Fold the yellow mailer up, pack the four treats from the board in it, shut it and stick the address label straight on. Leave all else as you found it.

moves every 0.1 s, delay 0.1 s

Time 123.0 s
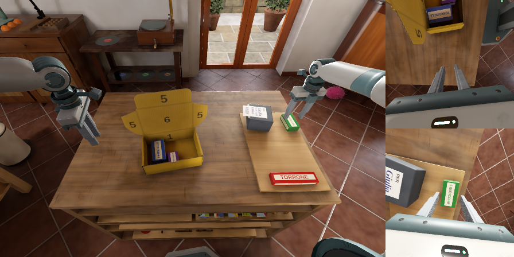C549 R624660402500600500600500505067e626566320 L409630350500600500516500401030e352534294 E491549

R499527500501500500497
R500518499
R500510498500500500497
hold
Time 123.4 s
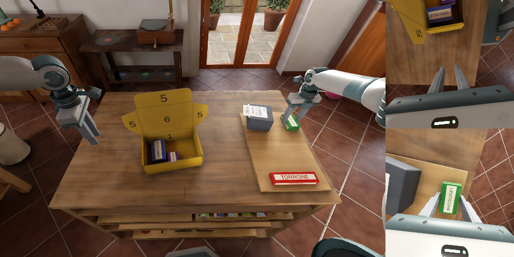C550 R624669402500600501600500505059e623571321 L409629350500600500516499401030e352533293 E491549

R499501499500500500497
hold
R499499499500500500497
hold
hold
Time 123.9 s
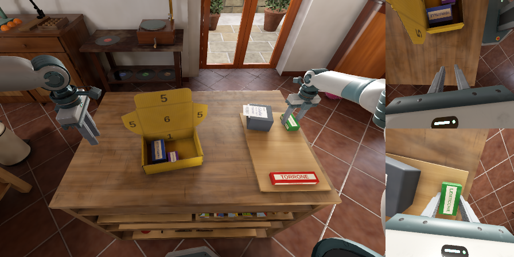C550 R624670402500600500600500505055e623572322 L409629350500600500516499401030e352533293 E491549

R500477498
R499456498500500500497
R496438497e514468492
R489435493e514467492
R475446486e514470489
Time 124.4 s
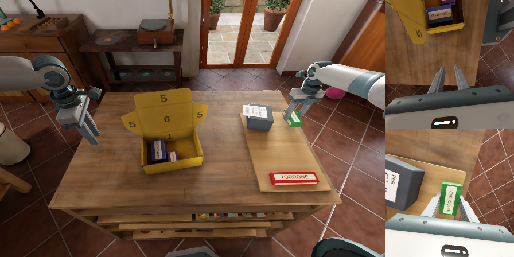C550 R624660402500600500600500505054e626566319 L409629350500600499516499401030e352533293 E491549

R460461479500499500500e513478489
R448478474500498500500e509487493
R443489470e506492495
R440496469499498500500e501496499
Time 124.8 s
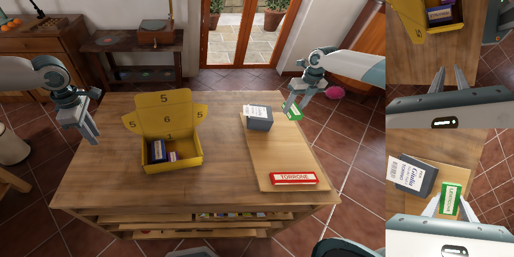C549 R613645397500600501600500506054e631558315 L409629350500600500516499401030e352534293 E491549

R439498468e498497502
R438499468499498500500e495497505
R439499468
R439499468500498501500
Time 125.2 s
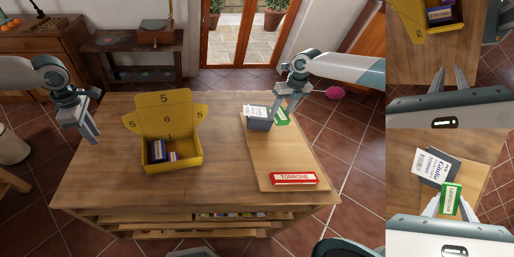C549 R593645388501600501600499508054e632556314 L409629350500600500516499401030e352533293 E491549

R439498469500498501500
R439498469
R439498468499498501500e481499518
R440499468
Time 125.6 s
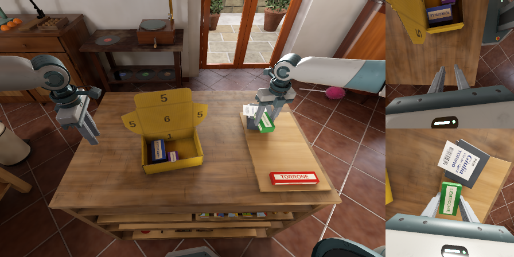C549 R573644379501600501600499510054e629556317 L409629350500600499516499401030e352533293 E491549

R439499469499498500500
R439499471500498500500
R437499474
R436500481500498501500e459502529
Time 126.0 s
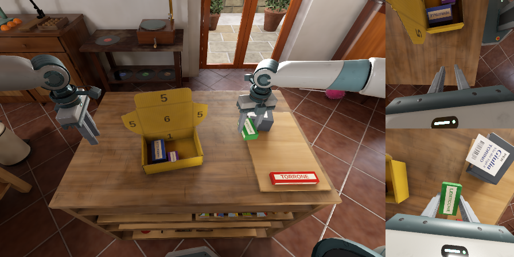C549 R553644369501600500599499511054e622556324 L409629350500600500516499401030e352533293 E491549

R434502487
R434503494
R433503499499498500500
R433503501
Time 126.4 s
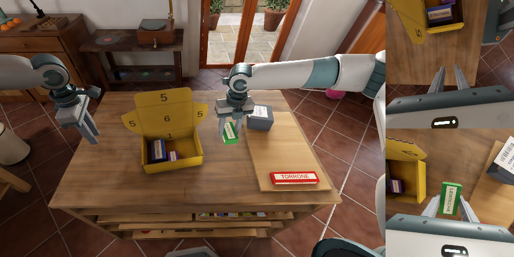C549 R532645365501600501599499513054e608556334 L409629350500600500516499401030e352533293 E491549

R433503502500498500500e437507525
R433504503e438506521
R433504503501498501500e437506518
R434505503e435509515
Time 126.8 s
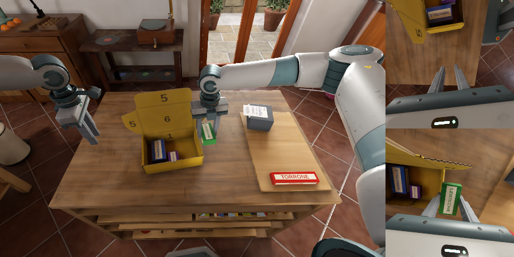C550 R510647367501600500599499515054e589559343 L409629350500600500516499401030e352533293 E491549

R437503502e440508511
R455501501e455505507
R476500500
hold
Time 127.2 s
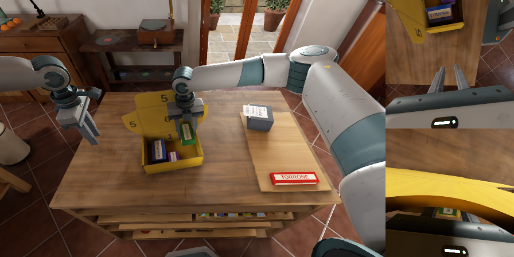C550 R490649368501600500599499516054e570561348 L409630350500600500516499401030e352533293 E491549

hold
hold
R501498499500499500500
hold
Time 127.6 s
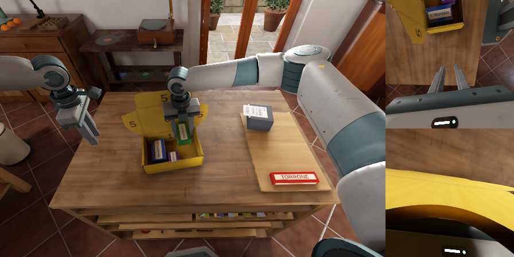C550 R488649369500600500599500516054e568561348 L409629350500600500516500401030e352533293 E491549

hold
hold
R502519498
R502540498
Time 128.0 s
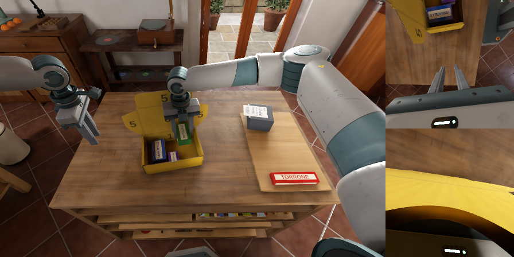C550 R488649369501600500599499517054e568561348 L409629350501600500516499401030e352533293 E491549

R502558496
R502560497e490536496
R502547497e493528496
R501530498
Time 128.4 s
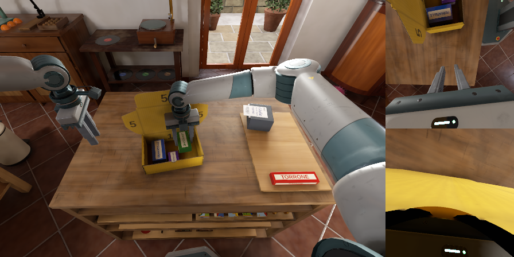C550 R488664368501600500599499517054e566571347 L409629350501600500516499401030e352533293 E491549

R501514498
hold
hold
hold
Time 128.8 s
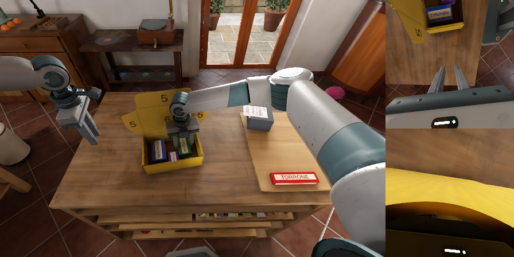C550 R488672368501600500599499517054e565575347 L409629350501600500516500401030e352533293 E491549

hold
R502501499500500500513
R503501499
R503500499
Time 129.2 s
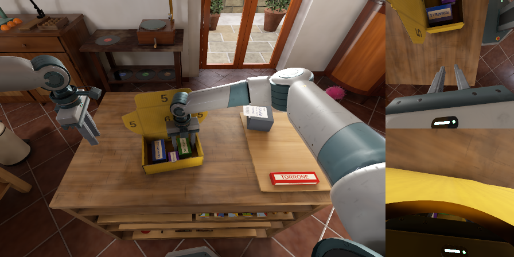C550 R488672368501600500599499517067e565575347 L409630350501600500516499401030e352533293 E491549

R502497499
R501490499
R501481499
R501463500
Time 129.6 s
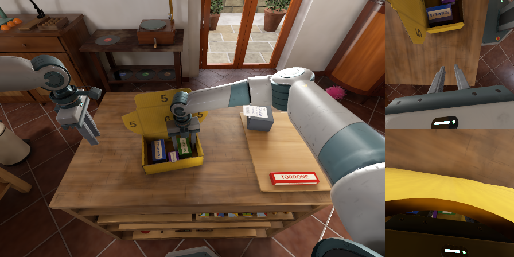C550 R488671368501600500599499517067e566575347 L409630350501600500516499401030e352533293 E491549

R502448500500500500491
R509440499500498500500e514465503
R519443498500495500500e522464501
R533457497500488500500e534472497
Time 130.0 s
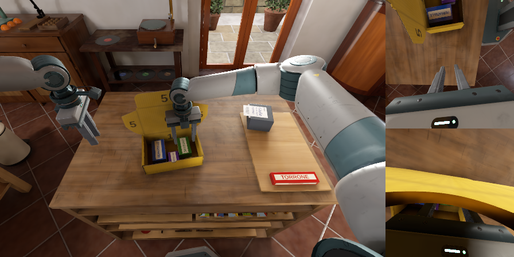C550 R490655368501600501598499518067e569567347 L409630350501600500516499401030e352534293 E491549

R545473497499482500500e543481493
R555486497499478500500e549489490 Le501503502
R560493497499477500500e554493486
R563496496500477500500e555494483
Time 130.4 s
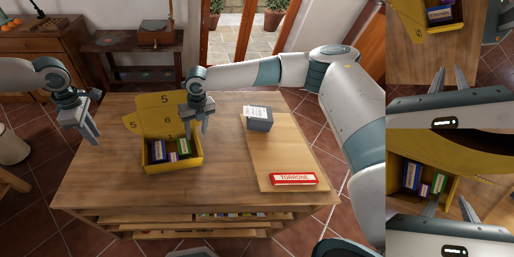C549 R504647367500600500593500537058e582559345 L409630350501600500516499401030e352534294 E491549

R564497496500476500500
R564497496500476500500
R563498496500476499500
R562498493500476499500
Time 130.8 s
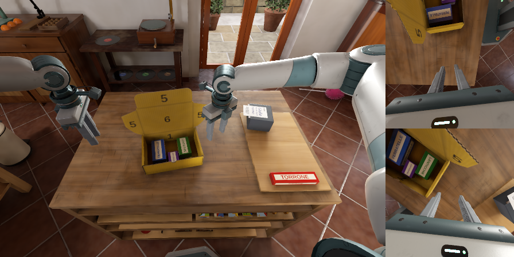C550 R524646365499600501579500561058e600557338 L409630350501600500516499401030e352534293 E491549

R562498490500476499500
R562498483499477500500e550495467
R563499476499478500500e552494462
R562499469500478500500
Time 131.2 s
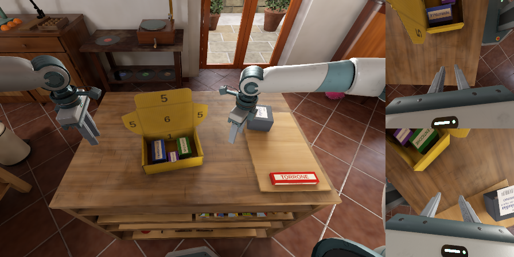C550 R545645361500600500560500580058e617556328 L409629350501600499516499401030e352534293 E491549

R561499465500478499500
R560499463500478499500
R559499462499479499500
R559499462499479500500
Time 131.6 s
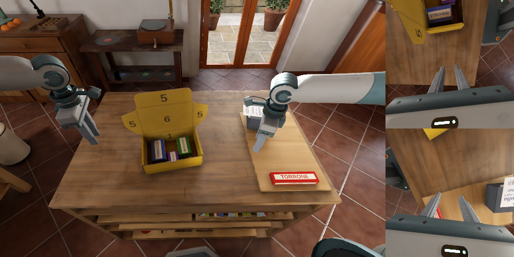C549 R564645350500600500539500592058e634554312 L409629350500600500516499401030e352534293 E491549

R559499461500479500500
R559499461500479500500
R558500461500479499500
R555506464500479499500
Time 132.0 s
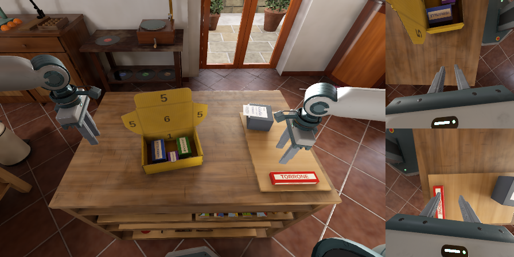C549 R583645337499600500516500599058e648555291 L409629351500600500516499401030e352534294 E491549

R548515468500481499500
R534530478499487500500
R519541487
R507534495
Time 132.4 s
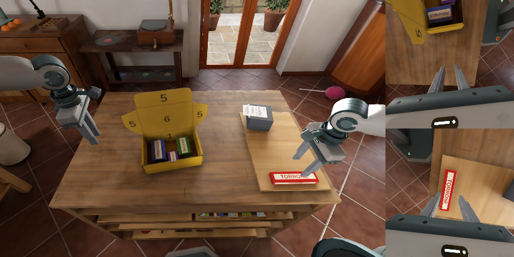C549 R598651328499600500496500600058e656557272 L409629351500600500516500401030e351534294 E491549

R502520498
R500506499
hold
hold
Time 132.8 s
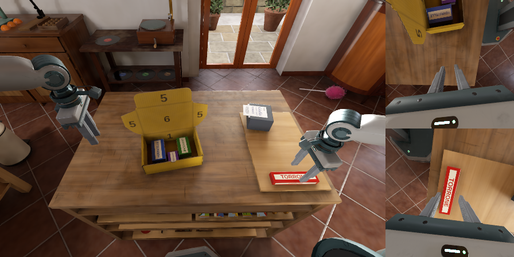C549 R599658327499600499495501600058e656558272 L409629351500600499516499401030e352534294 E491549

hold
R497512497501503499500e497501509
R496525496501506499497e495502515
R496530495501506499500
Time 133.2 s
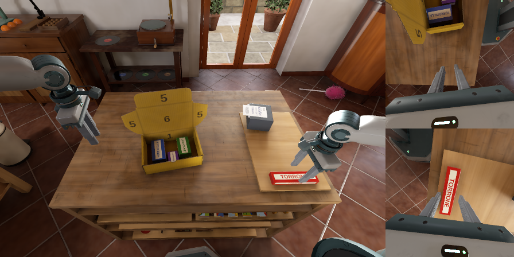C549 R599660327500600500497500600058e656559273 L409629351500600500516500401030e352534294 E491549

R498526497501504500497
R499518498
R499510499501501500497
R499504499500500500500
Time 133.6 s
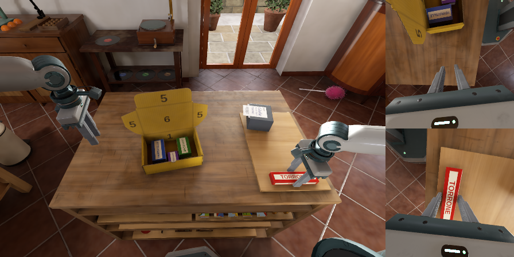C549 R598669326500600500501500600049e654560277 L409630351500600500516499401030e352534294 E491549

R499501499500500500497
hold
R500499499500500500497
R500499499
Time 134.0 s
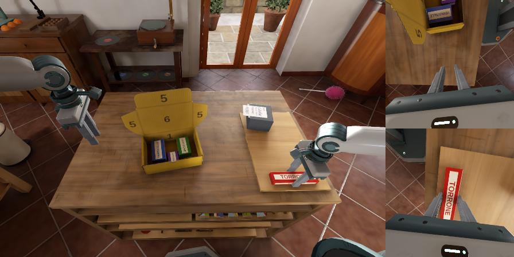C549 R598670326500600500502500600045e654560278 L409629351500600500516499401030e352534294 E491549

R500499499500500500497
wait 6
R501478499
R500457499
R496439502
R489436505
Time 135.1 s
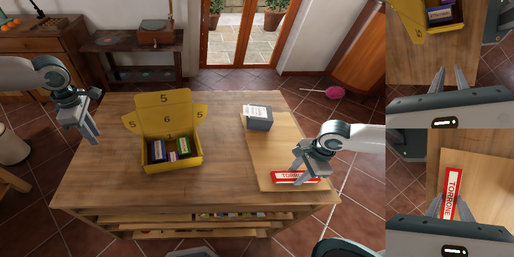C549 R598665326500600500502500600045e655559275 L409629351500600499516499401030e352534294 E491549

R476447514500499500500
R462463523500497500500
R451479531500496500500e475492561
R445490534500496500500e467492569
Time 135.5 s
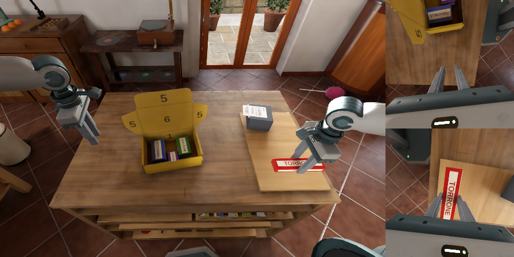C549 R592647331500600501501499600045e654557277 L409629351500600500516500401030e352534294 E491549

R443495536500497500500
R443498535500497500500
R443498535501497500500
R443499535501496500500
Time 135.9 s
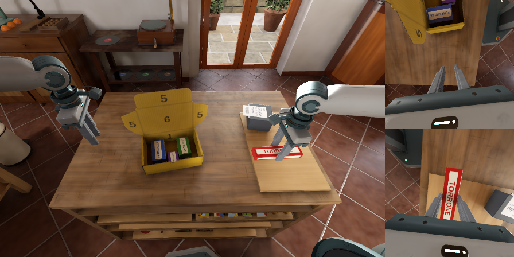C549 R575645342500600500497500600045e644554299 L409630351500600499516499401030e352534294 E491549

R442498535
R442498535501497501500e449499552
R441499532501496501500e447499548
R439499527e445499544
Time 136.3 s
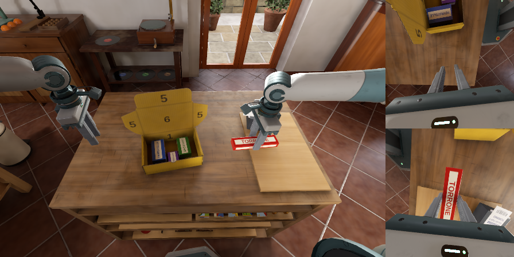C549 R556645355501600500493500600045e629554318 L409630351500600500516500401030e352534294 E491549

R436500518500497500500
R434500509500498500500
R433501500500498500500
R433502495501498500500e444506529
